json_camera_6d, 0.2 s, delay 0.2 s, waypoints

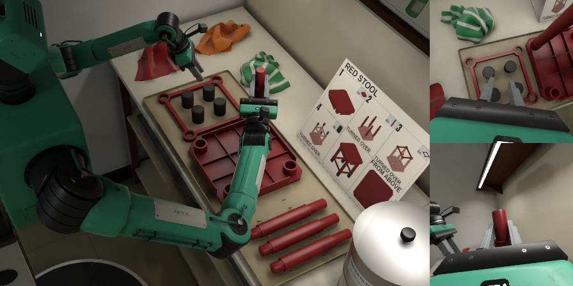R 136 -192 1763, 7 -94 32, 100 6 -6, 29. L -49 -226 1908, 46 60 65, 4 72 -69, 32. Base. Camera 1378, 0 -69 -73
{"right": {"position": [0.136, -0.192, 1.763], "rotation": [-0.041, -0.327, -0.944, 0.996, 0.056, -0.063], "gripper": 0.029}, "left": {"position": [-0.049, -0.226, 1.908], "rotation": [0.887, -0.343, -0.309, 0.038, 0.722, -0.690], "gripper": 0.032}, "base": [0.000, 0.000, 0.000]}

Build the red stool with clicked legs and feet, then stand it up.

{"right": {"position": [0.136, -0.191, 1.764], "rotation": [-0.039, -0.332, -0.942, 0.997, 0.057, -0.061], "gripper": 0.052}, "left": {"position": [-0.050, -0.226, 1.908], "rotation": [0.887, -0.342, -0.309, 0.038, 0.723, -0.690], "gripper": 0.032}, "base": [0.000, 0.000, 0.000]}
